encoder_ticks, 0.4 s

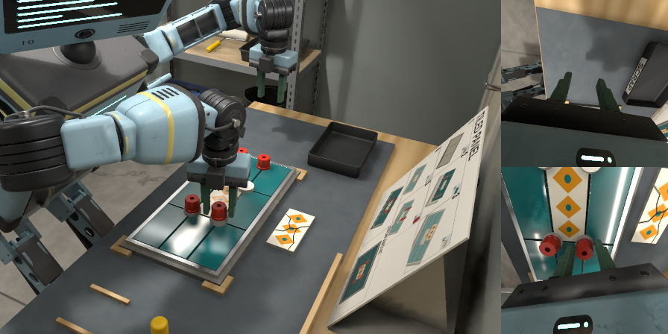R joints 147 21 -106 94 112 -82 141, 510 -67 65, 0 0 -100, 95 30 0, 39. L joints 154 68 -100 115 -72 102 133, 433 348 122, 1 1 -100, 100 -8 1, 47. Torso joints 327. Base. Camera 873 -727 666, -34 76 -55, 90 44 4
3717,2284,845,3120,3326,1114,3654,39,3801,2818,906,3353,1233,3211,3564,47,327,0,0,2048

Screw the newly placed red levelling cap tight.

3676,2293,903,3120,3287,1071,3038,39,3804,2818,907,3353,1234,3213,3564,47,325,0,0,2048
